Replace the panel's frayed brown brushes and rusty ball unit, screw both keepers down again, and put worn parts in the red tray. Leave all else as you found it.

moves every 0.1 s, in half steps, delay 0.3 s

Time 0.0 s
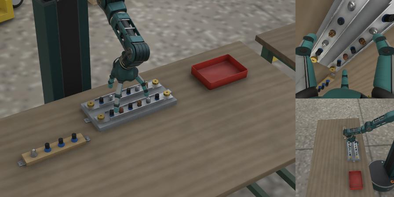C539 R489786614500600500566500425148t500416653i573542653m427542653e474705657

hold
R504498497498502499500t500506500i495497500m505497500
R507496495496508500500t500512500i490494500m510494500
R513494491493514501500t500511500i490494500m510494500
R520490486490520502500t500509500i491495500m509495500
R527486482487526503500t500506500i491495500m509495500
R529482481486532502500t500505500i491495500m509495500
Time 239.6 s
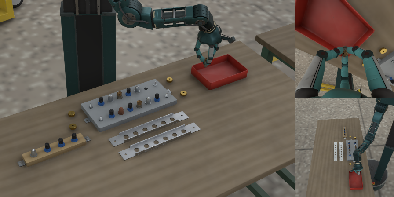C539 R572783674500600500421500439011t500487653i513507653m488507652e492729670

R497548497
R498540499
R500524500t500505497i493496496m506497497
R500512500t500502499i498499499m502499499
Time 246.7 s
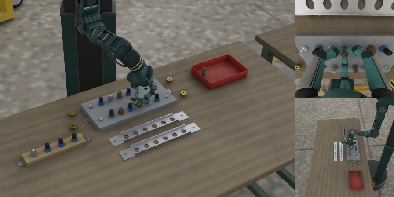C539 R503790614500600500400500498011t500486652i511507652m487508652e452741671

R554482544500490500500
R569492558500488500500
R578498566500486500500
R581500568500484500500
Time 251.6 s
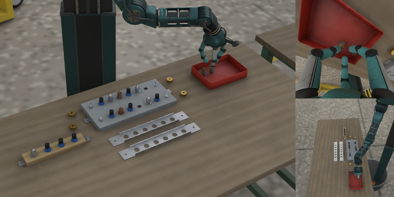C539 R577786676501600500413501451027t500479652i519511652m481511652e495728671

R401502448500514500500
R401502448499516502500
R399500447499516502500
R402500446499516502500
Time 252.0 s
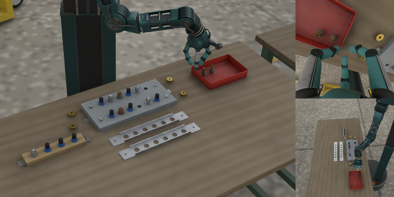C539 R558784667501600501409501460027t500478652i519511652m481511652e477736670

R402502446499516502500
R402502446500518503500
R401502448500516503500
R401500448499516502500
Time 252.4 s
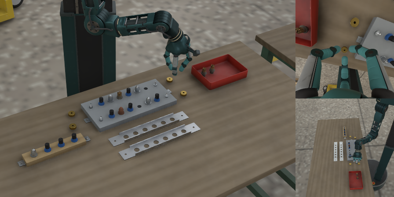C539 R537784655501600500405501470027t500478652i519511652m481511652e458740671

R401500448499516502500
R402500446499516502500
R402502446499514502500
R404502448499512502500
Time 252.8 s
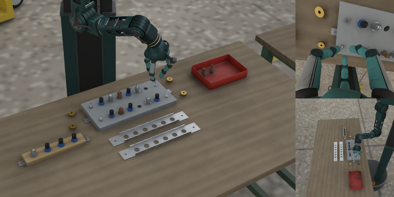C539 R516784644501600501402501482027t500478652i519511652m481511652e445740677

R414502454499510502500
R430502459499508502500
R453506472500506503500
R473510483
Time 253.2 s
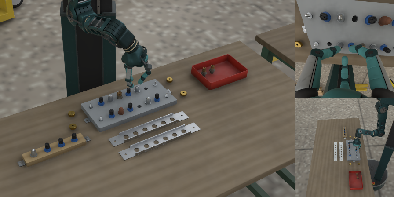C539 R495784634501600501400501493027t500478652i519511652m481511652e442739686

R488508493
hold
hold
hold
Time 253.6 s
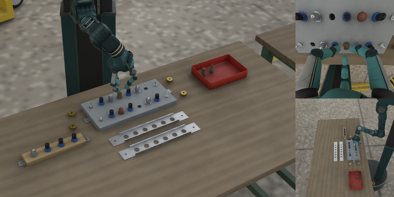C539 R484785627500600501400500497027t500478652i519511652m481511652e445739688

R500512500
R500524500
R500532500
R500532500
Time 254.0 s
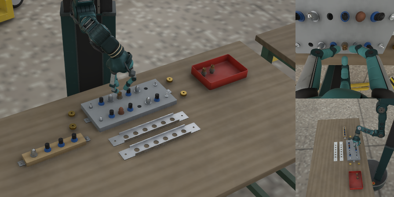C539 R484786627500600500400500497027t500478652i519511652m481511652e445739688

R500526500
R500516500
R500508500
hold
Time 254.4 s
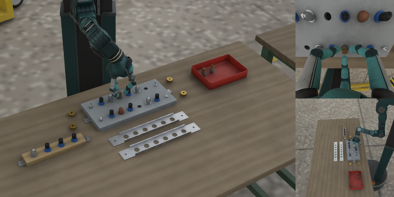C539 R484792627500600501400500497027t500478652i519511652m481511652e445739689

hold
Rt500503500i498499500m502499500
Rt500505500i496498500m504498500
hold
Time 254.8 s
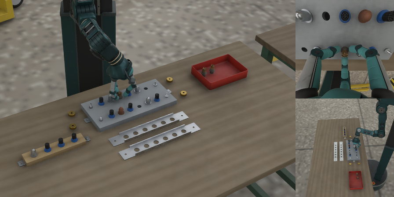C539 R484794627500600500400500497027t500478652i519511652m481511652e445739689

Rt500505500i496498500m504498500
Rt500505500i496497500m504498500
Rt500505500i496498500m504498500
Rt500499500i496497500m504497500
Rt500502499i498499499m502499499
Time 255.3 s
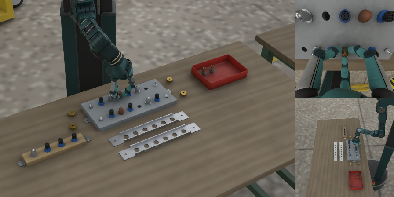C539 R484794627500600500400500497018t500484652i515509652m485509652e445739689

Rt500505498i495497497m506497497
Rt500509496i491495494m509495494
Rt500510495i489494493m511493493
Ri490494494
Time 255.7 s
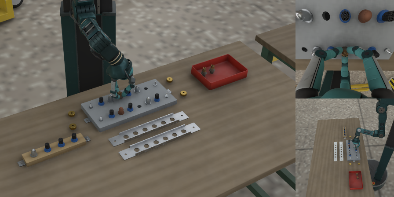C539 R484794627500600500400500497013t500485653i513507653m487508653e445739689

hold
R500500500t500508496
hold
hold
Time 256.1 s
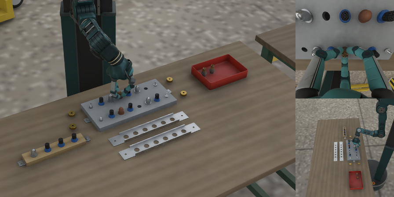C539 R484794627500600500400500497011t500487652i512507652m488507652e445739689

R500492500
R500482500
R500464500
R502452501
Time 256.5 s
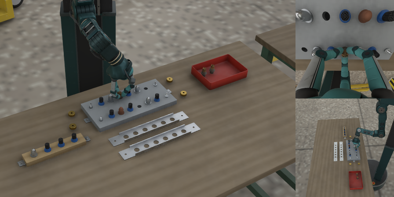C539 R484794627500600500400500497011t500487652i512507652m488507652e445739689

R510450503
R524458509
R552472519500498500500
R578486527500496500500
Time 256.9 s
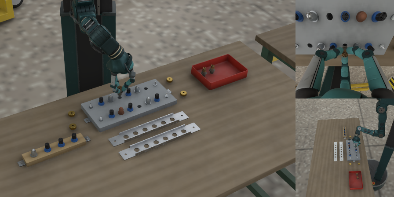C539 R484786627500600500400500497011t500487652i512507652m488507652e445739688

R596496534500494500500
R601500538501494498500
R603500538501494498500
R603500538500494497500
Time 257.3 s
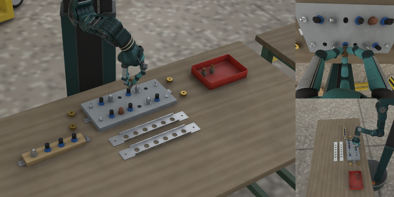C539 R496781632499600500400499495011t500487652i512507652m488507652e443740685

R603500538500494497500
R603500538501494498500
R603500538501494498500
R603500538501494498500
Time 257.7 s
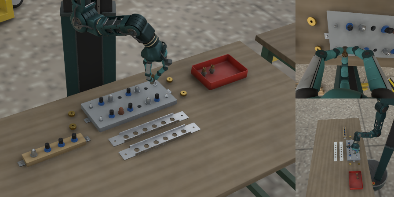C539 R515781639499600500400499491011t500487652i512507652m488507652e448741676

R603498538501494498500
R603498538498492499500
R603500538498492499500
R602500539501494498500
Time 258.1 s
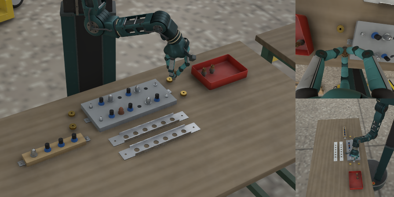C539 R540781648499600500401500486011t500487652i512507652m488507652e461740669

R603498538501494498500
R601498538
R592500533500496497500
R578502527500496497500
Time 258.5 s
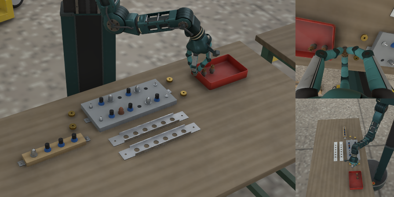C539 R562781656499600500402499481011t500487652i512507652m488507652e479735667

R555508518
R533510514501498498500
R513508506
hold
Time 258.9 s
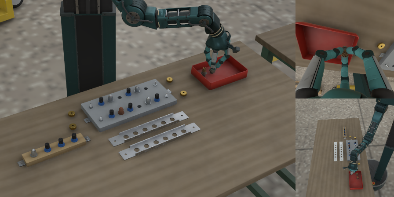C539 R580781663500600500402500478011t500487652i512507652m488507652e496727668

Ri491494495m510493494
Ri491494495m510493494
R498504499i491494495m510493494
R497516500i491494495m510493494
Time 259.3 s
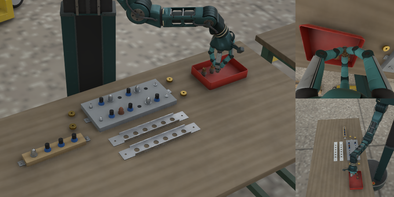C539 R583783664500600500403500477011t500487652i512507652m488507652e501724668

R497532500i491494495m510493494
R499544502i491494495m510493494
R499548502i491494495m510493494
R499540502i491494495m510493494
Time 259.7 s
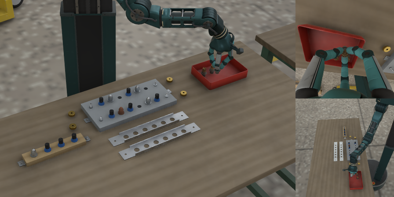C539 R583785664500600500403500478011t500487652i512507652m488507652e500724668

R500526500t500506497i493495496m508494496
Rt500502499i498498499m503498499
R500504500t500499500i501500500m499500500
Rt500499500i501501500m499501500
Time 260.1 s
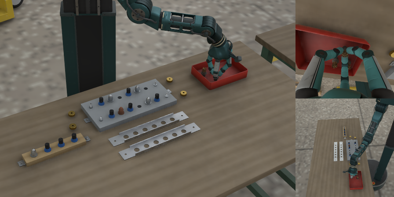C539 R583794664500600501403500478011t500487652i512507652m488507652e501723668

Rt500498500i502501500m498501500
Rt500498500i502501500m498501500
R500500500t500495500i504502500m496502500
hold
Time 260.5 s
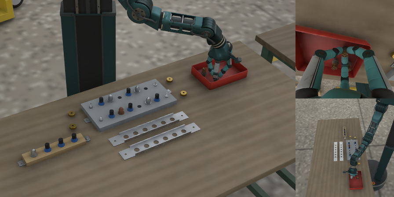C539 R583795664500600500403500478014t500485652i513508652m486508652e501723668

Rt500496500
hold
hold
hold
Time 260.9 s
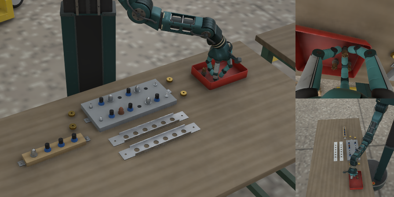C539 R583795664500600500403500478023t500481652i517510652m483510652e501723668

R500484500t500499500i501501500m499501500
R497468497
R486456491
R470454483500502500500
R447466467500504500500
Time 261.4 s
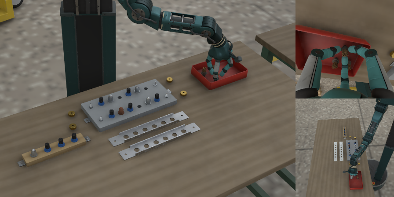C539 R583792664500600500403500478025t500479652i518510652m482511653e501723668

R427484454499504502500
R413496445500504503500
R409500444502506501500
R409502444500506500500
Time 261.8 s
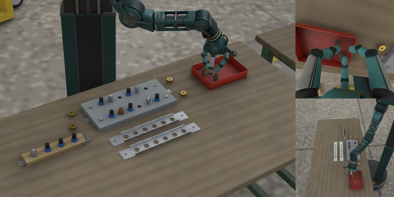C539 R577785660501600500402501479027t500478652i518511652m481511653e494728667

R409500444499506502500
R409500444499506502500
R409502444499506502500
R410502443499506502500
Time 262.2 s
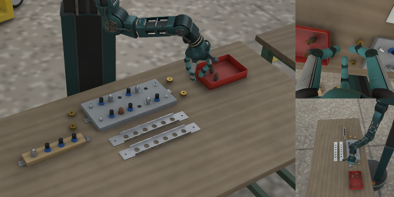C539 R556784647501600500401501483027t500478652i519511652m481511653e478735665

R410500443502506501500
R410500443502506501500
R409500444499506502500
R409500444499506502500
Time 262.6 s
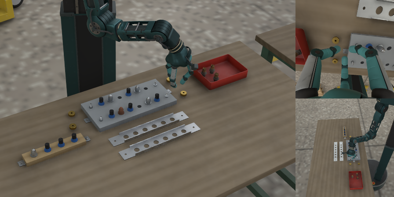C539 R537784635501600500401501487027t500478652i519511652m481511653e464739666

R409502444499506502500
R410502443
R410500443499504502500
R410500443500506503500
